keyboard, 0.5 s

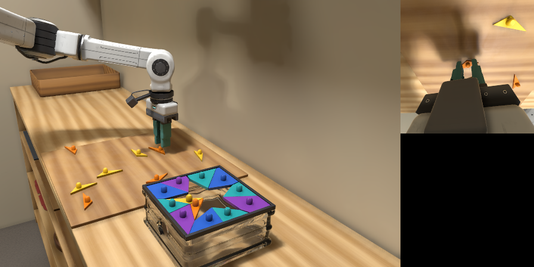R -104 399 948, 0 100 0, 63 0 -78, 22. Base. Camera 440, 1 37 93, 100 -2 0

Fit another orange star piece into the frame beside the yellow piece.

> f9 x22
